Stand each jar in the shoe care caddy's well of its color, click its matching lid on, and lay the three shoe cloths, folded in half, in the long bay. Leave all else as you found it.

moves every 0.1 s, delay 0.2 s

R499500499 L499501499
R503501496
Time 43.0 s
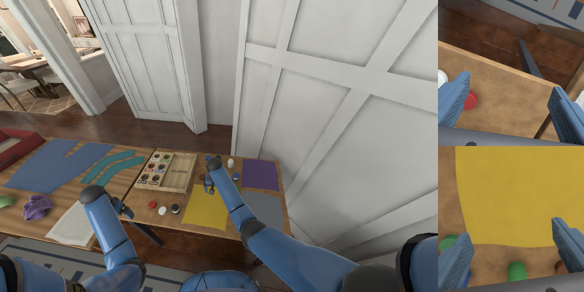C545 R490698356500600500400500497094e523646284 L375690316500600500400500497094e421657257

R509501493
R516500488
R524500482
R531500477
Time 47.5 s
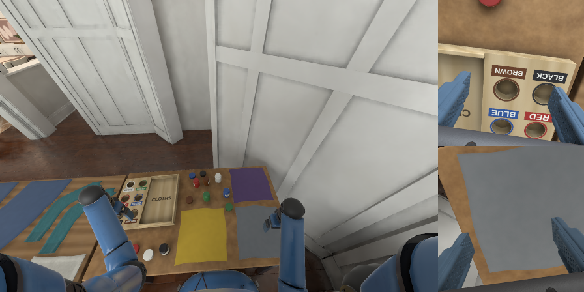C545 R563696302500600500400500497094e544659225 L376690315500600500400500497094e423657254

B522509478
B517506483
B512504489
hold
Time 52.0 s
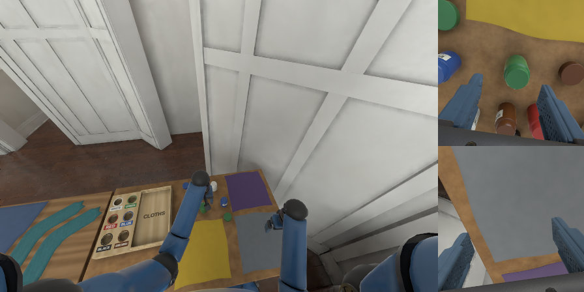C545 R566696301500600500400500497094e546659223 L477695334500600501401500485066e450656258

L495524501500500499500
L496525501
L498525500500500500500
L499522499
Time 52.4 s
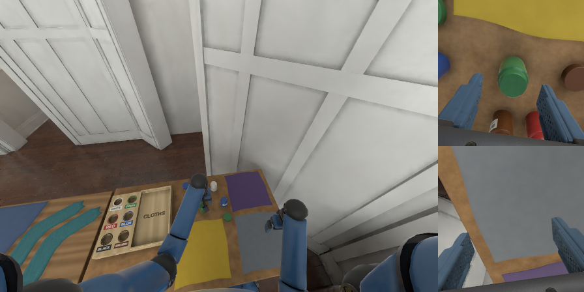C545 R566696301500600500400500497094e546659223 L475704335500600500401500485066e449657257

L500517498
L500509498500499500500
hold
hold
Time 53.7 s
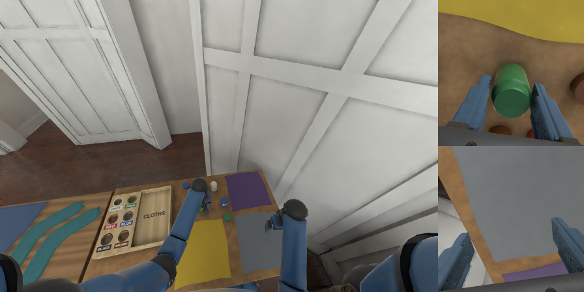C545 R566696301500600500400500497094e546659223 L474713335500600499401500485048e449657257

hold
L500501499500500500494
hold
hold
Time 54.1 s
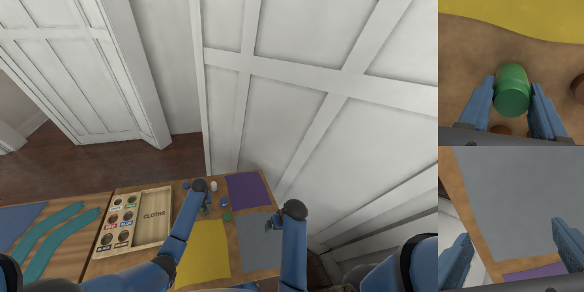C545 R566696301500600500400500497094e546659223 L474713335500600500401500485041e449657256

hold
L500495499
L500488499
L500481498
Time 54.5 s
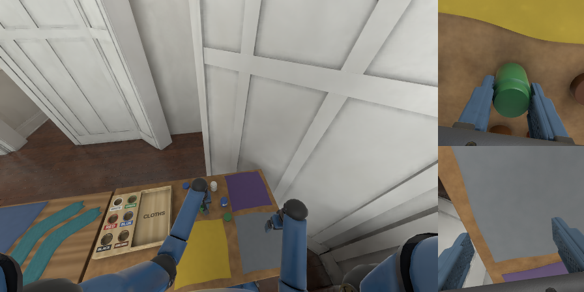C545 R565696301500600500400500497094e546659223 L474713335500600499401500485041e449657257

L499475498
L496469499
L491467500
L478472502
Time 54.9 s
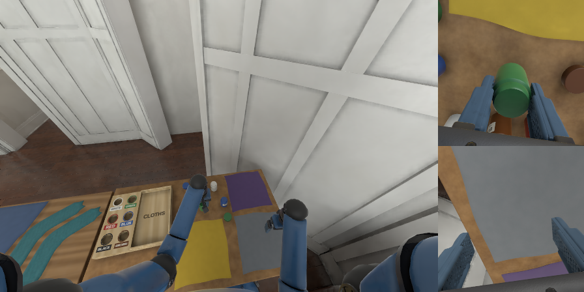C545 R566696301500600500400500497094e546659223 L474705335500600500401500485041e449657257

L465480503
L457490503
L454498503
L453500504
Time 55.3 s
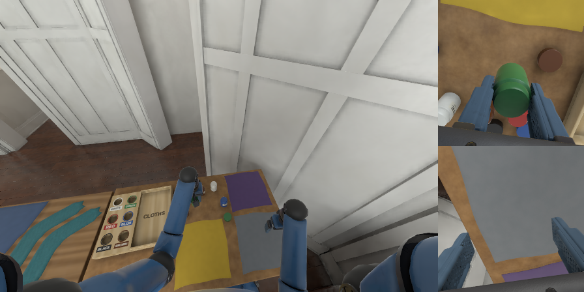C545 R565696301500600500400500497094e546659223 L462692337500600500401500485041e447656259

L453500504
L454500504
L454501504
L453500504
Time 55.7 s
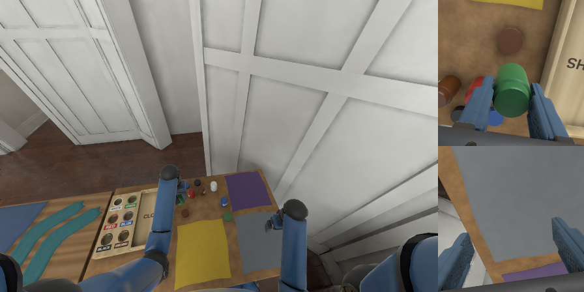C545 R566696301500600500400500497094e546659223 L444692339501600499401500485041e442656260

L453500504
L454500504501500500500
L454500503
L454500504
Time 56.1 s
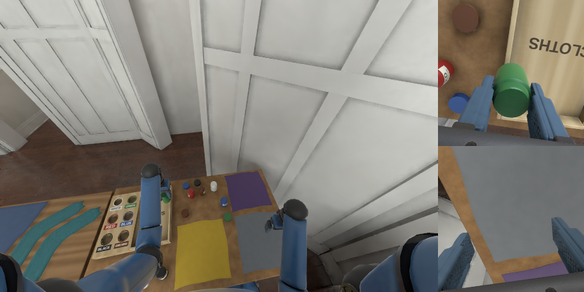C545 R566696301500600500400500497094e546659223 L421692342501600499401500485041e436655263

L454500504
L453499504
L453499504
L454500503
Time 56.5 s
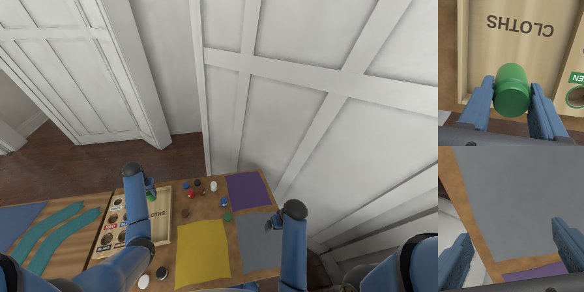C545 R566696301500600500400500497094e546659223 L400692344501600500401501485041e429653268

L455500503
L458500503
L462501503
L469504502
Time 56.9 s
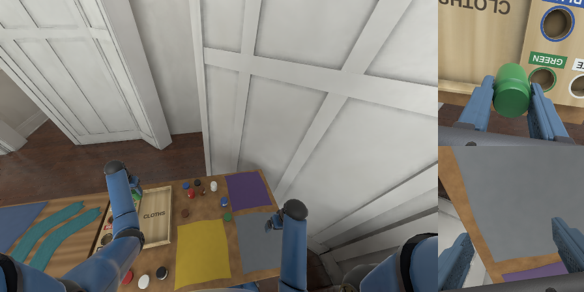C545 R566696301500600500400500497094e546659223 L382692346501600500401501485041e420648274

L476508501
L487510500
L495510499
L500507498
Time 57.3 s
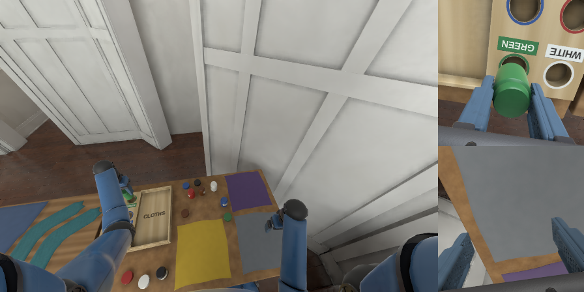C545 R566696301500600500400500497094e546659223 L367695348501600500401501485041e412642278

hold
hold
hold
hold
hold
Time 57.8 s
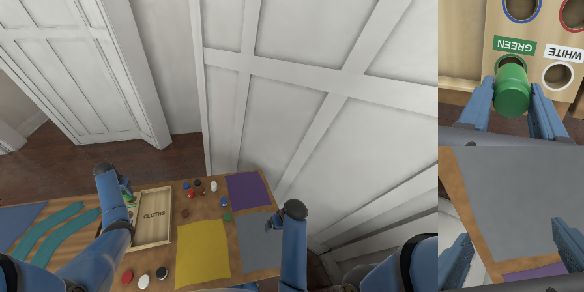C545 R566696301500600500400500497094e546659223 L366697348500600500401500485041e411642279

L501500498
L501500497
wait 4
L500501499
L500503499
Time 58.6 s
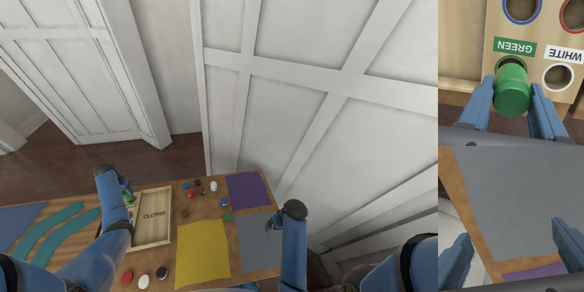C545 R566696301500600500400500497094e546659223 L367698348500600500401500485041e411642278

L501504499
L501505500
L500505500
L500505499
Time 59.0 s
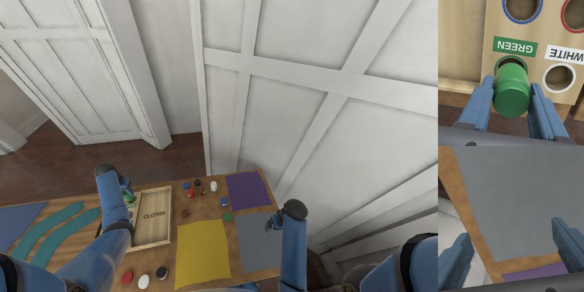C545 R566696301500600500400500497094e546659223 L367699348500600500401500485041e411642278

L500505499
L501505499
L501505498
L501506498
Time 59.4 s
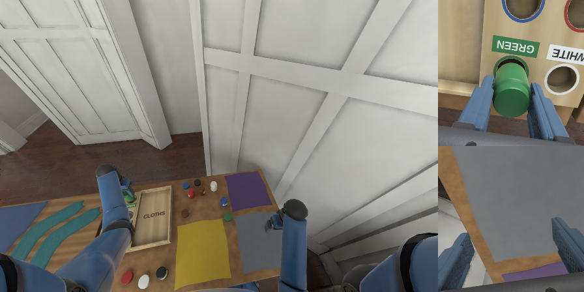C545 R566696301500600500400500497094e546659223 L367702348500600500401500485041e411642279

L500505498
L500505498
L500505498
L501505498
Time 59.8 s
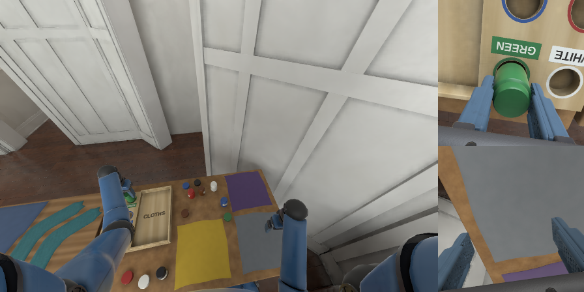C545 R566696301500600500400500497094e546659223 L367704348500600500401500485041e411642279

L501505499
L501505498
L500505498
L500505498
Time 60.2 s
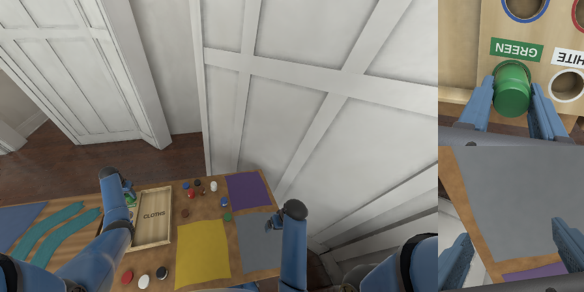C545 R566696301500600500400500497094e546659223 L367707349500600500401500485041e411642279

L500505498
L501505498
L501504498
L501504498
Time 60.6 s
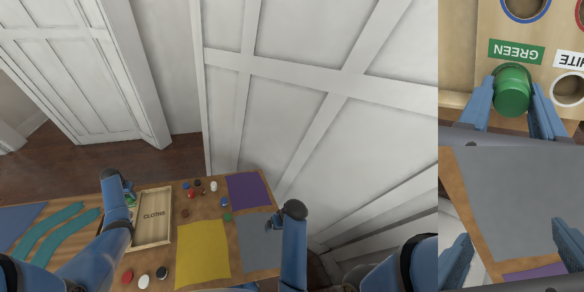C545 R566696301500600500400500497094e546659223 L367709348500600500401500485041e411642279

L501505498501499500500
L501499498500500500500
hold
L500500499
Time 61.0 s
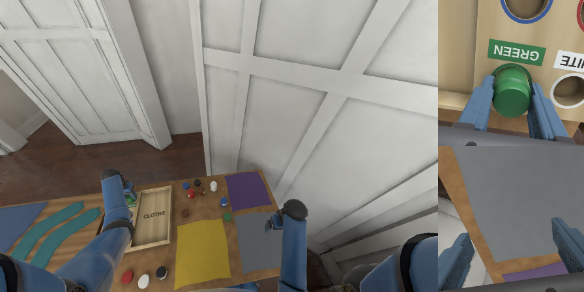C545 R565696301500600500400500497094e545659224 L366710349500600500401500484041e410641280

R500500499
L500499498501500500500
hold
L500500499501500500519
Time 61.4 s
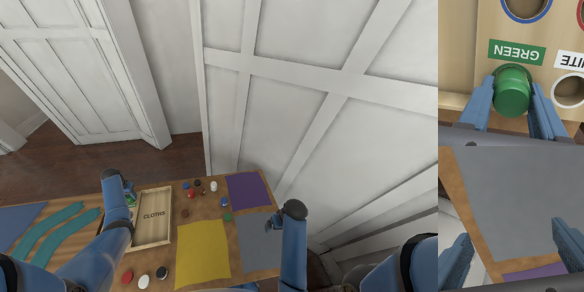C545 R565696301500600500400500497094e546659223 L367710348500600499401500485041e411641279

hold
L501500498
hold
hold
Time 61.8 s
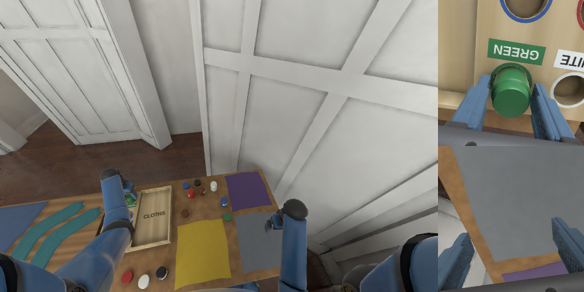C545 R565696301500600500400500497094e546659223 L366710349500600500401500485056e411642279

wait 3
L501494498
L501487498
L501482498
L501477498
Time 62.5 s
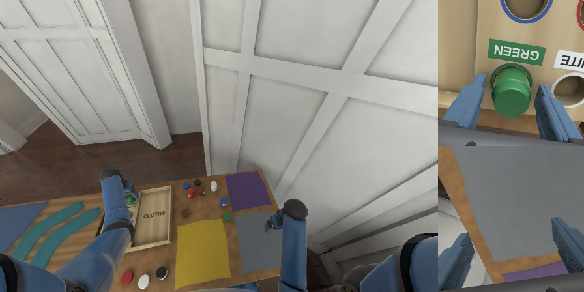C545 R565696301500600500400500497094e546659223 L367709348500600501401500485060e411642279

L507473498
L516473498
L529481498
L541491498
